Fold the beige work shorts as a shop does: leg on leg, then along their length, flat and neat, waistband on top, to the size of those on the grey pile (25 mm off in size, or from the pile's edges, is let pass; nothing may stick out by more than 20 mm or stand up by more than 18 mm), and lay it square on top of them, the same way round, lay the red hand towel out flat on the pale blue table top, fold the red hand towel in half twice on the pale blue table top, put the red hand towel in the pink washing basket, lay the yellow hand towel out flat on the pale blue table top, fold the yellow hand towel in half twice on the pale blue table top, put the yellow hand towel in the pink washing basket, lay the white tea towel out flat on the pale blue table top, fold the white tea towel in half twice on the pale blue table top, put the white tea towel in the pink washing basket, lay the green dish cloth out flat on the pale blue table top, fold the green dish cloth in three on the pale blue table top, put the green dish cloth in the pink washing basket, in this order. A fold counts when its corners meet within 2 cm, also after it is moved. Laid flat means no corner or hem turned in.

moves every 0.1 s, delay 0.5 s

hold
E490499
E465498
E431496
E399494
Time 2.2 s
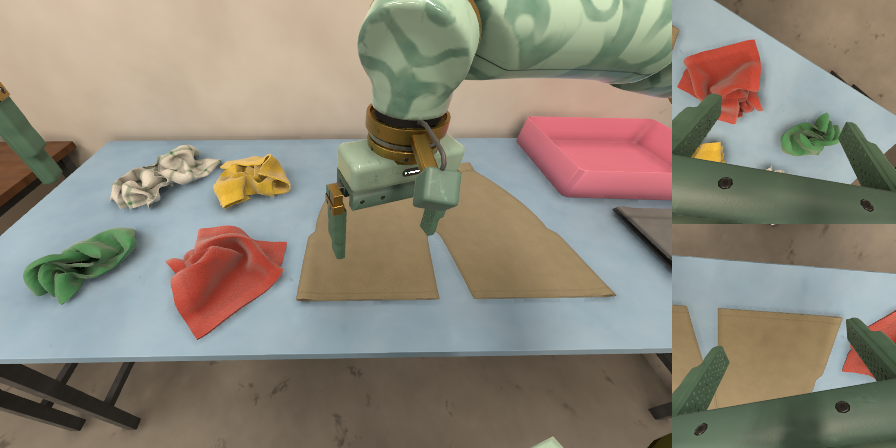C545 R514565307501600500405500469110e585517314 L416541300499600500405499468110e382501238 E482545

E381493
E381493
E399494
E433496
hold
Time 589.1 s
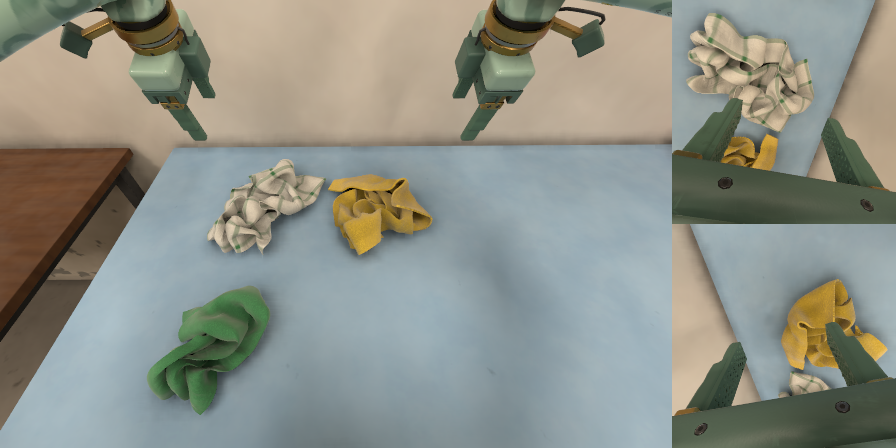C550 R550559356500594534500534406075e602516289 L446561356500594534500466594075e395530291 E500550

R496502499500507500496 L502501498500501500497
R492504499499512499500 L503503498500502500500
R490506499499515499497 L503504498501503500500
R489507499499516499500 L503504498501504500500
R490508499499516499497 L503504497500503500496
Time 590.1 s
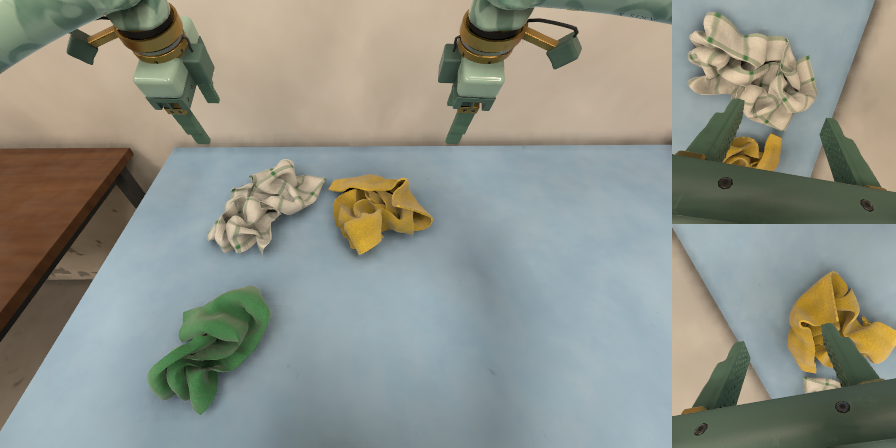C550 R545562356508595531479532408068e595513292 L448562355501594535505465594072e394532291 E500550

R490510498499516499497 L502505499500503500500
R490511498499516499500 L502505499501503500500
R489511499499516499497 L502505499501503500496
R489511499500516499500 L501505499500503500500
R490511499501516498500 L500505499500504500497
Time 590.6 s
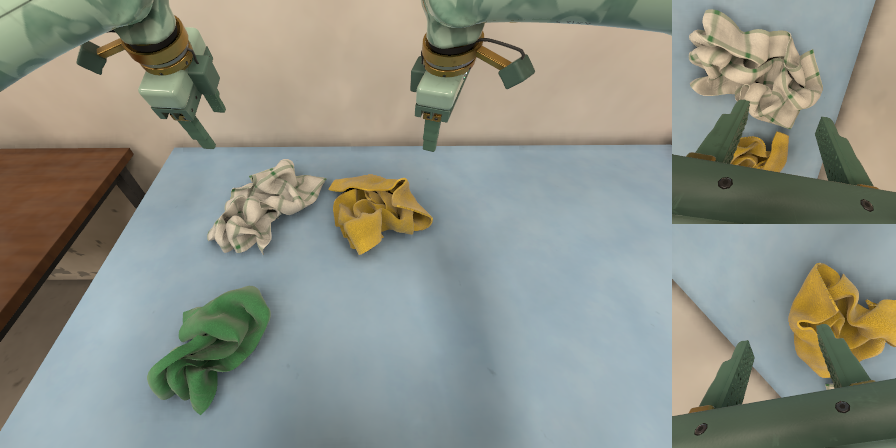C550 R539568356519595524450530419060e583511296 L449565354504594535511465593063e393535291 E500550

R490512499502516497500 L500505499501504500500
R490513499503516496496 L500504499501504500500
R490513500504515495500 L500505500500504500500
R490513500504515495500 L500505500500504500495
R490514500504515496500 L500505499500503500500
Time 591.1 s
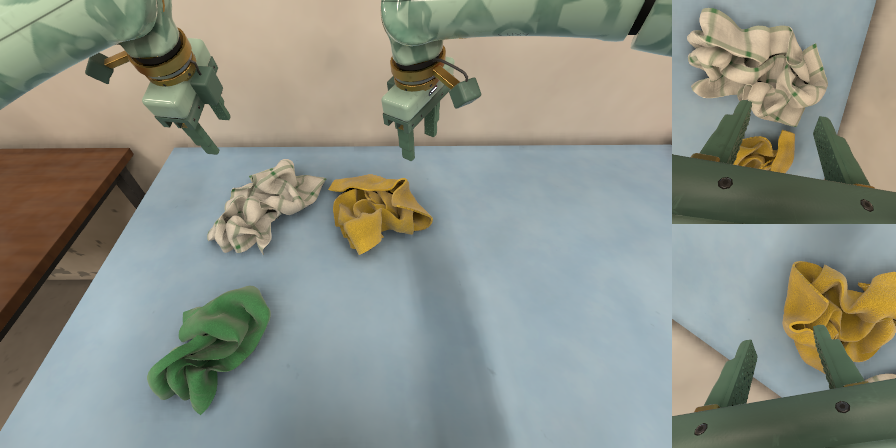C550 R534573356526595516430529435054e573511299 L450568354506593535516464592059e393537290 E500550

R490514500504515496495e478517505 L500505499501503500500
R491515500504515496500e480521505 L501506499501504500500
R491516500504515496500e478523505 L501506500500504500495
R490516500504515495500e475524502 L500505499500504500500
R490516500503515495497e473527500 L499505499501504500500
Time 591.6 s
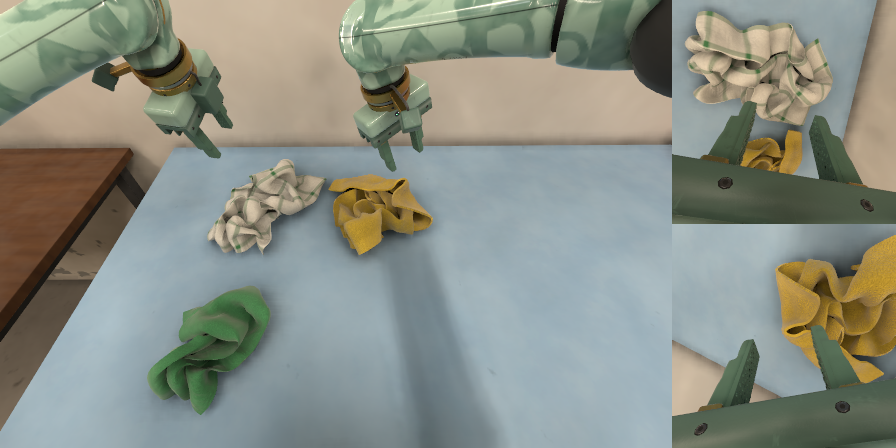C550 R529582356538592510416539462050e557515302 L450571354509593535523464590051e392540290 E500550

R492513500503512496500e479523499 L499504499501503499500
R494510499502508498500e484517500 L500503500500502499500
R497505499501504499500 L500501499500501500500
hold
R500499500501500500500 L500499499
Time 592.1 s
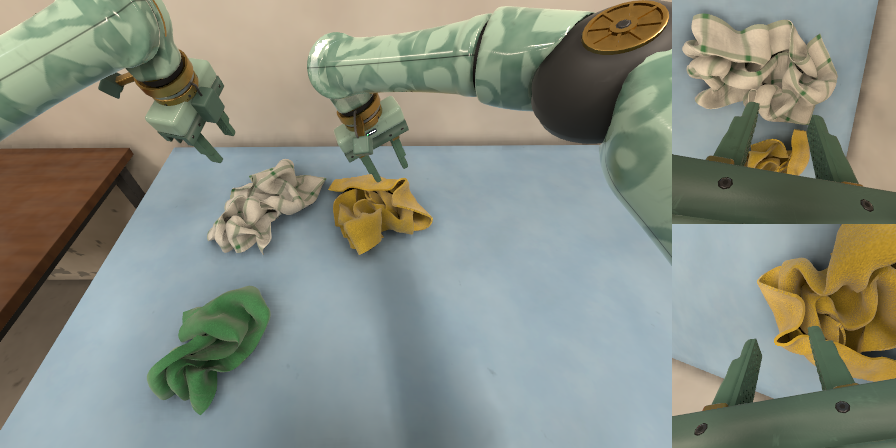C550 R523590356547588503413547489041e544528303 L450574354511593535529463588046e391543289 E500550

hold
R501500500
R502503499500500498500
R502506499500500496496
R503509500500500493500e490519498
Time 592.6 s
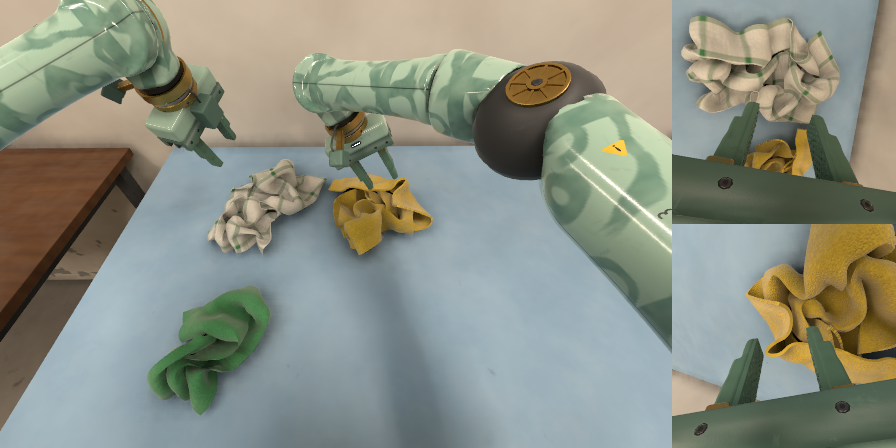C550 R521594356550587500413550500042e540532303 L450576354513593535531462587046e390544288 E500550

R506512500500500491500e489523497
R508514500500500490500e486521495
R508513500501500491496e487518495
R508512499501500493500
R509512499500500495500
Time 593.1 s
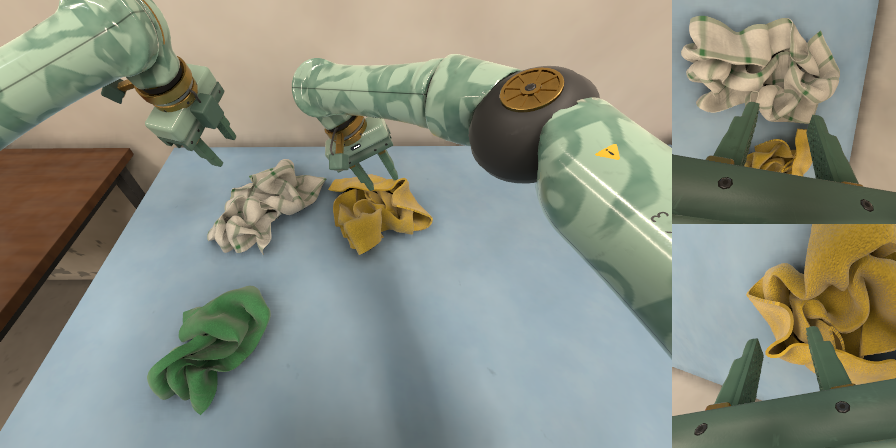C550 R522595356552585500415552500037e539533303 L450576354513593535531462587046e390544288 E500550

R510512499500499497500
R510512500
R511511500
R511511499
R509509499
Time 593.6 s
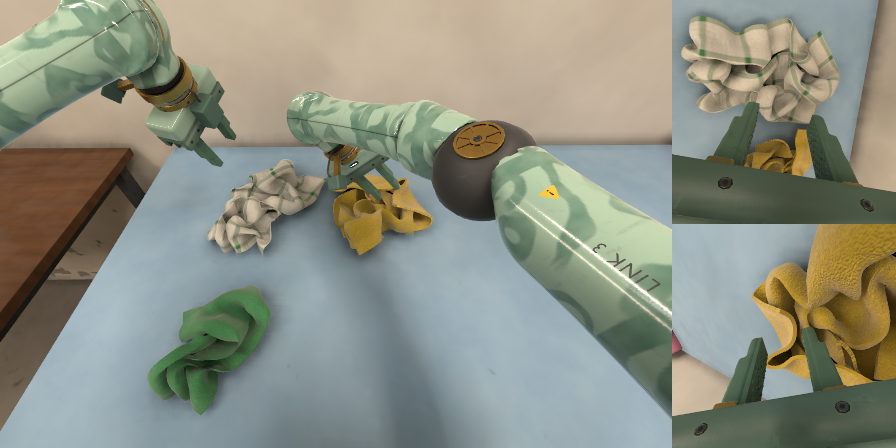C550 R526603357566575500425566501034e533545301 L450576354513593535531462587046e390544288 E500550

R507507500
hold
hold
hold
hold
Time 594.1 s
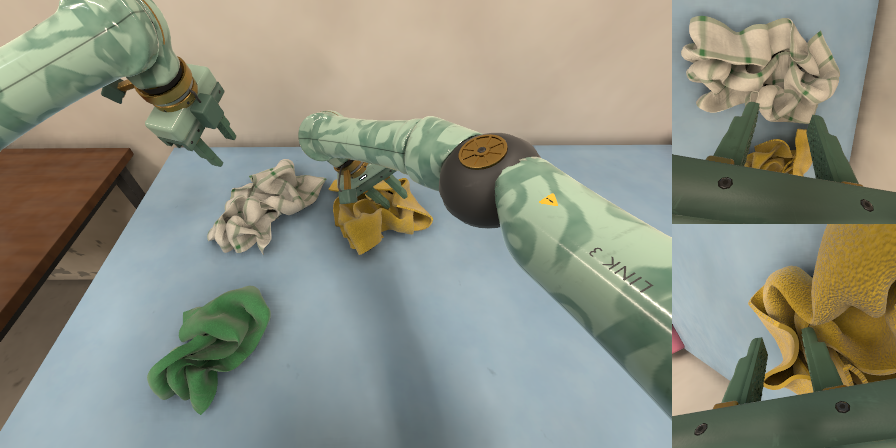C550 R532610356567574501426567500034e538547302 L450576354513593535531462587046e390544288 E500550

R500500499
hold
hold
R500499499500500500493
hold
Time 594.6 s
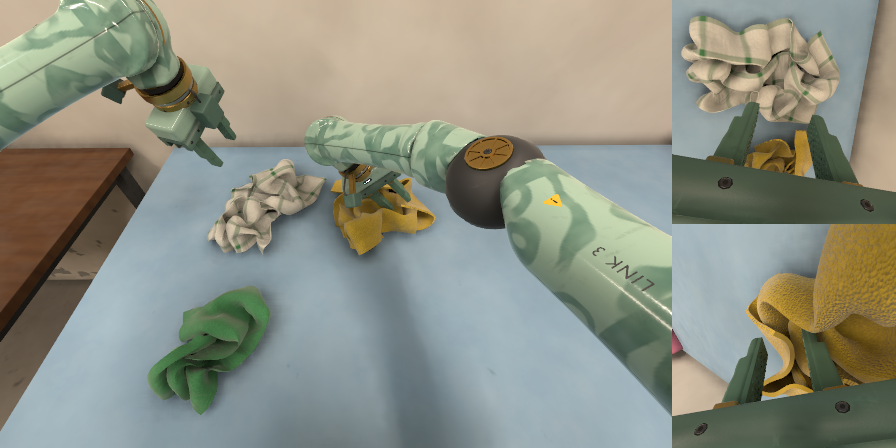C550 R533611357567574501426567500034e538548302 L450576354513593535531462587046e390544288 E500550

hold
hold
R501499500500500500489
hold
R500499499500501500492
hold
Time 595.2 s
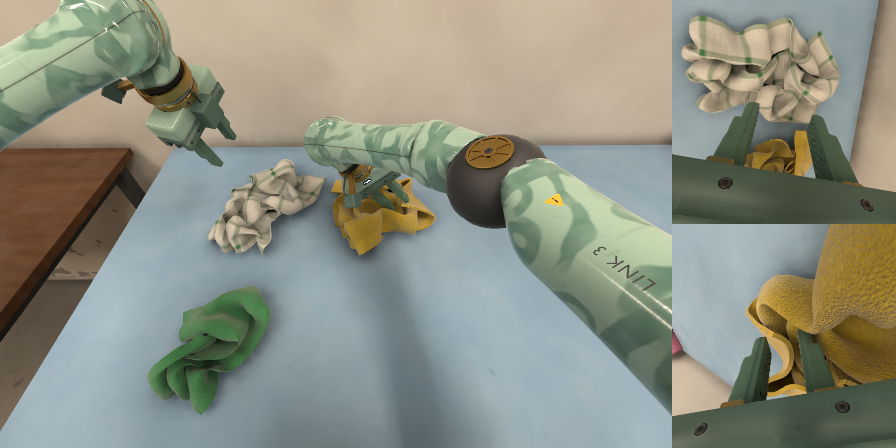C550 R533611356567574501426567500027e539548302 L450576354513593535531462587046e390544288 E500550

R499499499
hold
R500499499500500500495
hold
hold
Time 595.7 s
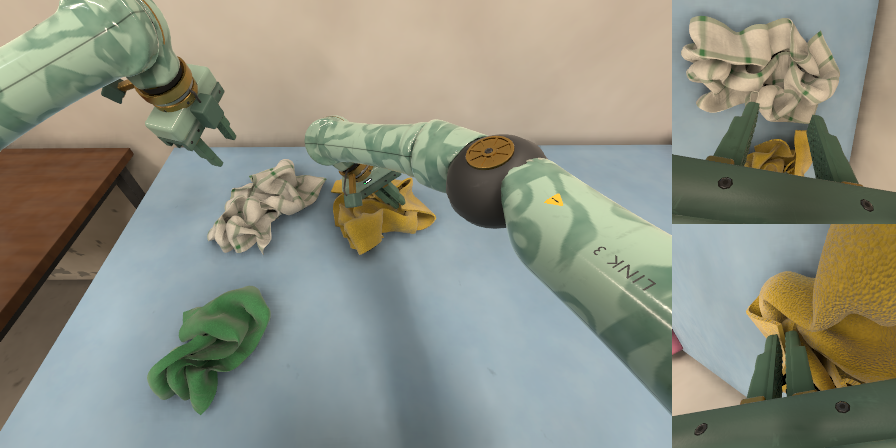C550 R533611356567574500426567501006e538548302 L450576354513593535531462587046e390544288 E500550

hold
hold
hold
hold
hold
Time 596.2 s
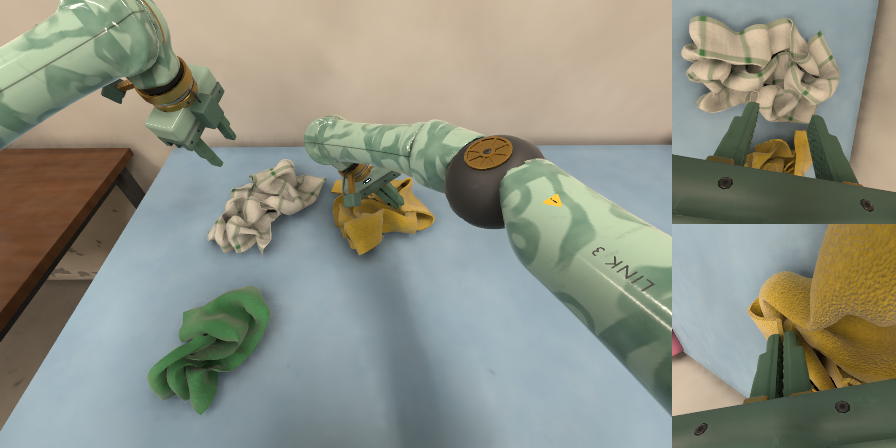C550 R533611356567574500426567501002e538548302 L450576354513593535531462587046e390544288 E500550

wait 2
R501496500499497502500
R501493500498494504500
R502489500497492507500 L501500500
R502487500496490510500 L502501500
R502487501496489511500 L503501500
R502488501496488510500 L503501500
R502490500496487509500 L503501501
R503491500497487508500 L504501502
R504493501498486507500 L508502502
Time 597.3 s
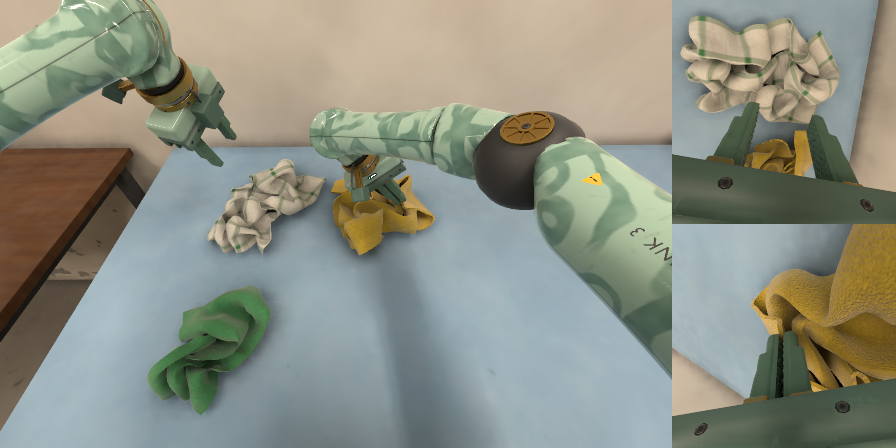C550 R533607357559581504420559489002e549540305 L450576354513593535531462587046e391544289 E500550

R504494501498485506500 L511504503
R505495501498485505500 L514505504
R505495501499485505500 L516506505
R505495501499485505500 L519507505
R505496500499484505500 L521508506
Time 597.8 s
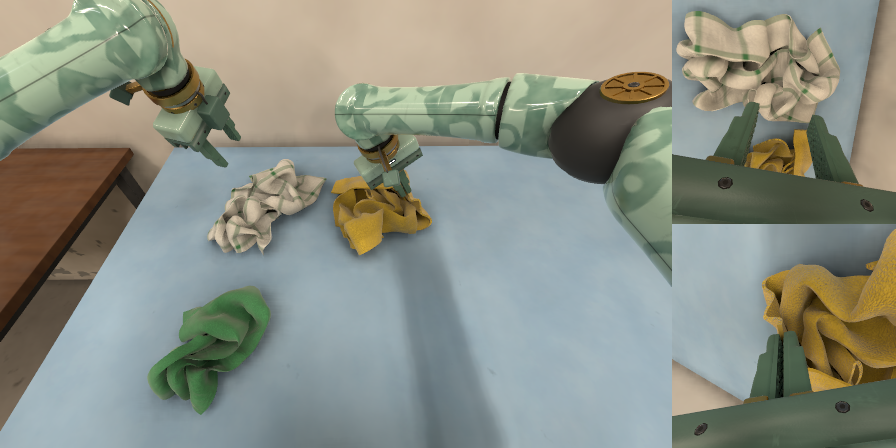C550 R535601357544589513417545466002e564535305 L453577355513593535531462587046e392544290 E500550

R505497500498484505500 L522509506
R505497501498485505500 L523510507
R504497501499485505500 L524510507
R503497500499485505500 L524511507
R504497500500484503500 L524513507
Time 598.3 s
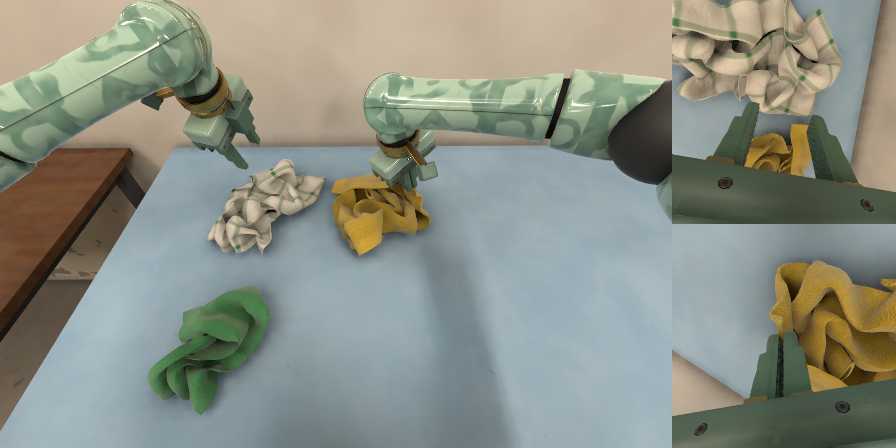C550 R537599358530593522427537443002e577535303 L462581358513593535531463587046e399546294 E500550

R504498501501484502500 L525516507500500500497
R503498501501484502500 L527519508
R504498501501484502500 L529521508
R503498501502484502500 L531524509
R503499501502484502500 L532525509
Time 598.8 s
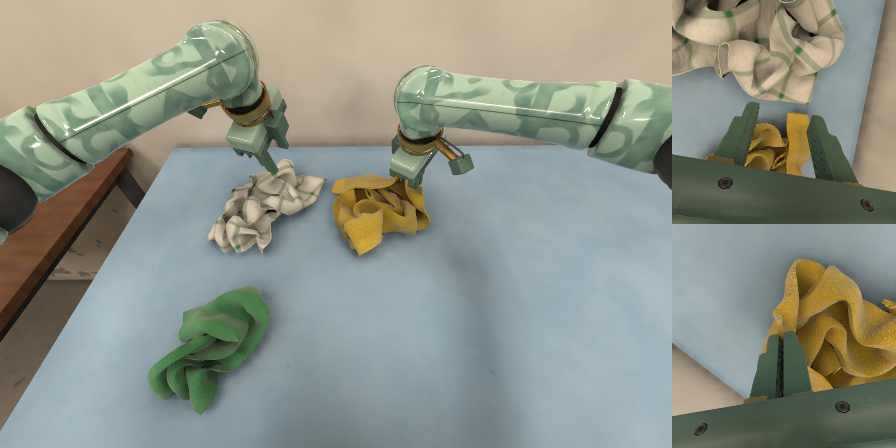C550 R539597359517595526441531425002e586537301 L473586362513593535531463587046e408548298 E500550

R503499501501487501500 L527522507
R501499500501491501500 L519515505
R500499499501495500500 L509507503
L503502500
hold
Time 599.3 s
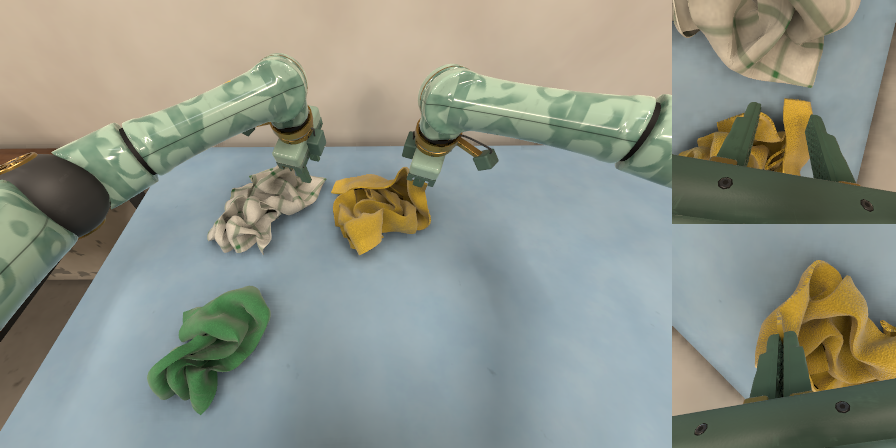C550 R541597360503594533467532411002e595541296 L490599367513593535531463587043e427555302 E500550

hold
L502502503500499501497
L505506506500498501500
L509511508500497500500
L510515509500496500500
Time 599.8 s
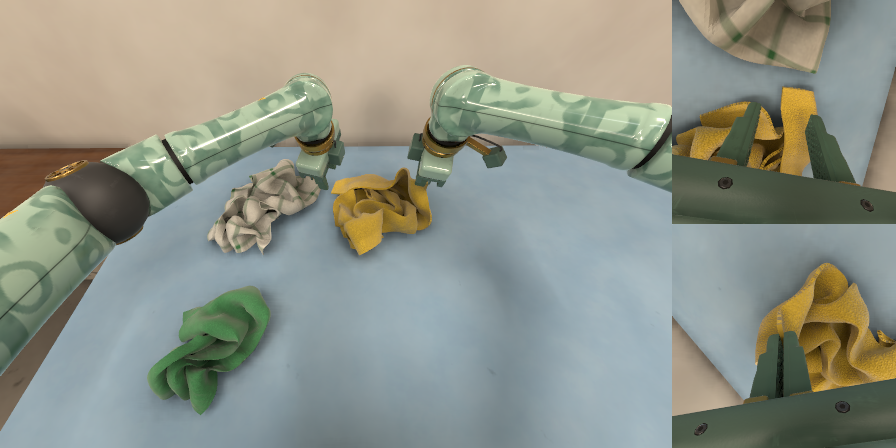C550 R541596360500594535475533409002e597542295 L496603368513593535531463587043e433556303 E500550

L508518510501496500500
L506518509501496500497
L504519507
L502520505500498500500
L501517503
